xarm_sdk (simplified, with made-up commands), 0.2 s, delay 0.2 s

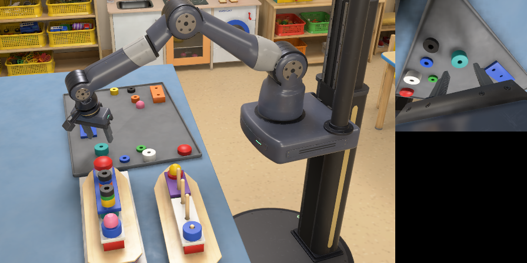R 631 -104 67, -21 -27 -94, 78 -62 1, 58. Base. Camera 794 1232 865, -29 -81 -51, -94 34 0
arm.set_servo_cartesian([630.7, -104.4, 67.1, 179.6, 20.0, 51.4])
arm.set_gripper_position(446)
base.move(0.0, 0.0, 0.0)

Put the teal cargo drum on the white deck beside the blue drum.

arm.set_servo_cartesian([630.9, -104.2, 56.6, 179.6, 20.0, 51.4])
base.move(-0.1, 0.1, 0.0)
